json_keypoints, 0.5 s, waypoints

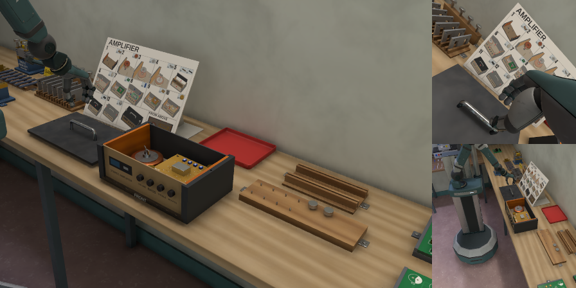R -14 489 142, 0 0 -100, -12 99 0, 34, tips 15 22 124, 21 71 125, 4 71 125. Base. Camera 1181 -201 722, -58 66 -48, 73 68 5
{"arm": {"points": [-14.5, 488.5, 261.9, -10.9, 461.8, 141.9, -17.6, 515.7, 142.0], "thumb": [14.9, 22.2, 124.4], "index": [21.1, 71.5, 125.1], "middle": [4.4, 71.5, 125.3]}, "base": [0.0, 0.0, 0.000]}

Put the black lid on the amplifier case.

{"arm": {"points": [-14.3, 491.2, 175.7, -12.5, 464.0, 55.7, -18.3, 517.7, 55.6], "thumb": [15.0, 23.0, 124.4], "index": [21.1, 71.0, 125.5], "middle": [4.4, 71.8, 125.3]}}
